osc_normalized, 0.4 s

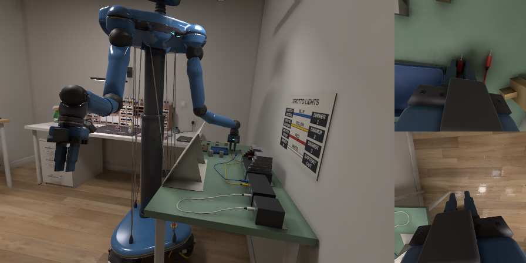R 592 -375 179, 31 -10 -95, -37 -93 -3, 22. L 29 629 17, -27 18 -95, 56 83 0, 22. Base. Camera 1209 -217 422, -90 39 -20, 39 92 8

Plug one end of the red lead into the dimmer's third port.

[0.000, 0.000, 0.000, 0.000, 0.000, 0.000, 0.54, 0.003, -0.001, -0.004, 0.000, 0.000, 0.000, 1.00, 0.000, 0.000, 0.000]
